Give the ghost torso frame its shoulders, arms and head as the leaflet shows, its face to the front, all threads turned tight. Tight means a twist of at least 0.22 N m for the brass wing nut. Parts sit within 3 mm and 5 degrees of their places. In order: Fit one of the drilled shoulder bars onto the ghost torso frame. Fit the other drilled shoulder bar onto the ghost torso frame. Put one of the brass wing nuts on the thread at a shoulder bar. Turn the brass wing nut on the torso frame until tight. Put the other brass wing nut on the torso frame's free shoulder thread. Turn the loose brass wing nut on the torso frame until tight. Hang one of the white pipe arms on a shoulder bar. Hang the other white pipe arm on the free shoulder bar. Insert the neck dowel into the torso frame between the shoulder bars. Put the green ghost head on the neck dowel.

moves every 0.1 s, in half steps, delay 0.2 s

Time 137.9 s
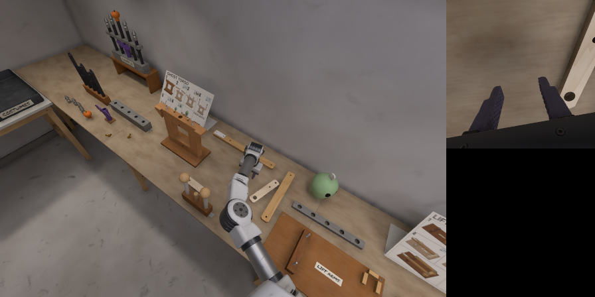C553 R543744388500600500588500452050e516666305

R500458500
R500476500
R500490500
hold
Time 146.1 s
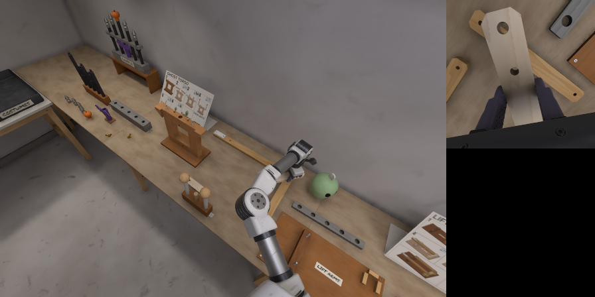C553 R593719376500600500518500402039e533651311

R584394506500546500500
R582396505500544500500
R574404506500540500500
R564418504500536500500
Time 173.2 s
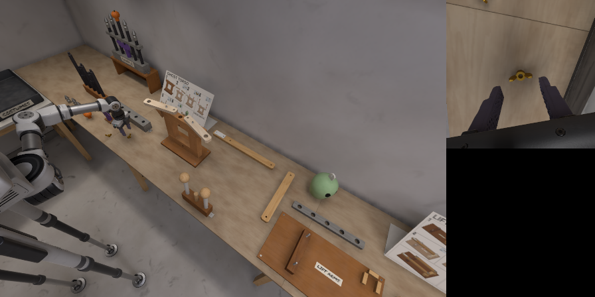C553 R354754468500600499523500597051e294670405

hold
hold
R500516498500504500500
R498534498500506500500
R498542498
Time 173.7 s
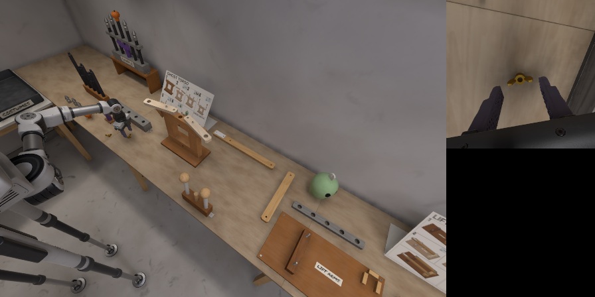C553 R354756468500600500524500597051e295671406

R500534500500502500500
R500520500
hold
hold
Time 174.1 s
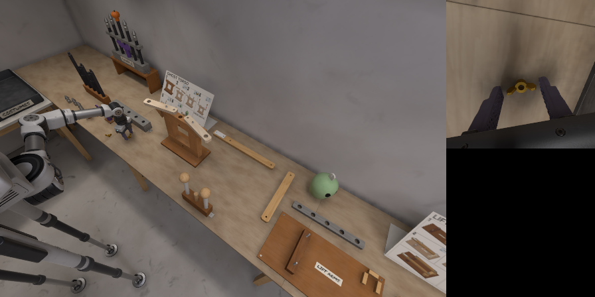C553 R354763468500600500526500597051e295675406

R500500500500500500460
R500500500500500500460
R500500500500500500460
hold
R500500500500500500490
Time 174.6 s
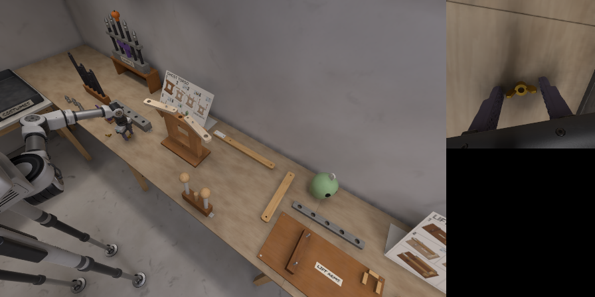C553 R353763468500600500526500597043e295675406

R500500500500500500490
R500500500500500500490
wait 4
R500478500
R502454500
R504422499500502500500
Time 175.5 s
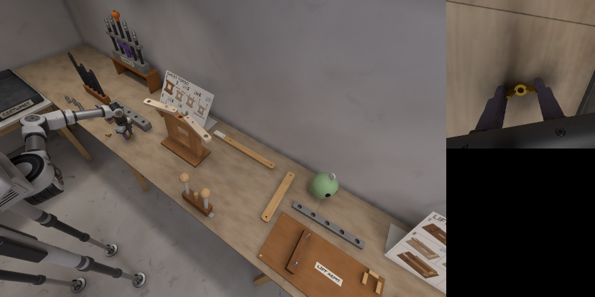C553 R354762468500600500526500597039e295674406

R511398498500504500500
R521378498500508500500
R531370496500510500500
R536368494500512500500
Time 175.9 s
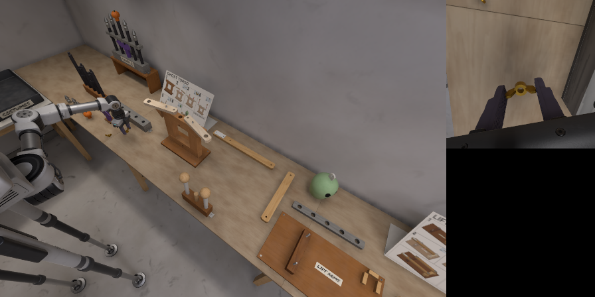C553 R356739468500600500529500596039e294664405

R536368494500512500500e518440501
R538368495498512500500e524442502
R542370496498512500500e530444504
R554376494500512500500e541444508
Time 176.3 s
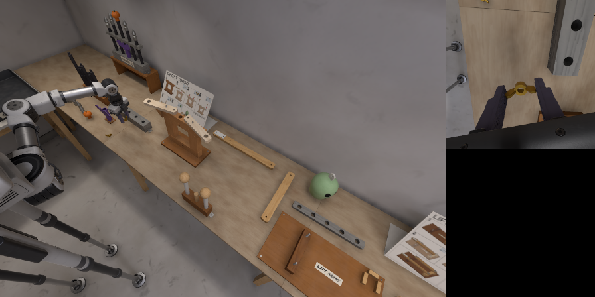C553 R363716467500600500536500593039e298651405

R569384492500512500500e553448512
R587398490500514500500e566454518
R604416487500516500500e579464525
R621440486500514500500
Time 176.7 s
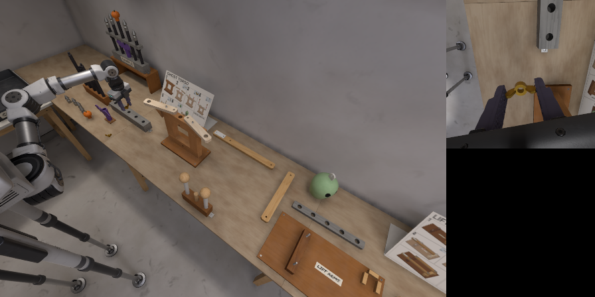C553 R376692465500600500544500590039e308640407

R629462485500514500500
R633480484500512500500
R633492486500512500500
R625498487500510500500
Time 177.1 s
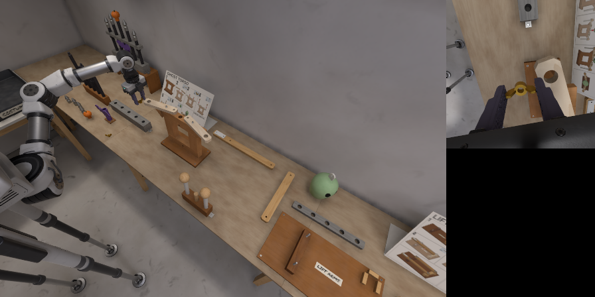C553 R405682462500600500554500584039e328636413

R608502488500510500500
R577502492
R548500495502504498500
R521500498
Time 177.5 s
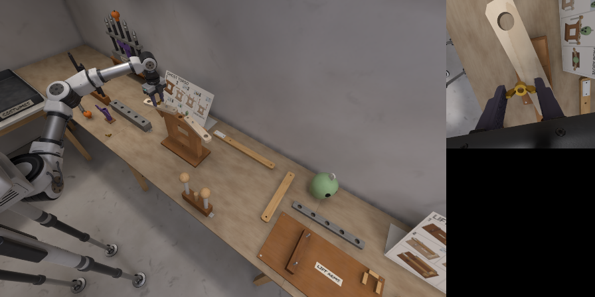C553 R424682460499600499558501581039e348637415

hold
hold
hold
R501502504
R505506507
